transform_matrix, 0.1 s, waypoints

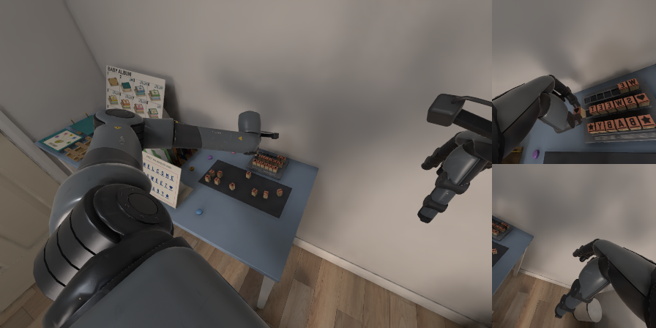R 441 -52 382, 0 0 -100, 100 0 0, 96, tips 17 -13 122, 29 106 123, 6 107 125, -18 107 121. L 605 426 78, -2 0 -100, -83 -56 1, 2, tips 17 -33 123, 25 -59 124, 6 -45 64, -14 -42 57. Camera 112 53 621, 53 45 -72, 65 -76 0
right matrix: 0.000 1.000 0.000 0.441 1.000 0.000 0.000 -0.052 0.000 0.000 -1.000 0.382; gripper: 0.096; thumb: 0.017 -0.013 0.122; index: 0.029 0.106 0.123; middle: 0.006 0.107 0.125; ring: -0.018 0.107 0.121
left matrix: 0.557 -0.830 -0.016 0.605 -0.830 -0.557 0.003 0.426 -0.012 0.012 -1.000 0.078; gripper: 0.002; thumb: 0.017 -0.033 0.123; index: 0.025 -0.059 0.124; middle: 0.006 -0.045 0.064; ring: -0.014 -0.042 0.057

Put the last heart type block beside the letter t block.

right matrix: 0.000 1.000 0.000 0.440 1.000 0.000 0.000 -0.053 0.000 0.000 -1.000 0.382
left matrix: 0.524 -0.851 -0.003 0.615 -0.851 -0.524 0.002 0.427 -0.003 0.002 -1.000 0.071; gripper: 0.000; thumb: 0.020 -0.045 0.120; index: 0.024 -0.048 0.120; ring: -0.013 -0.042 0.058
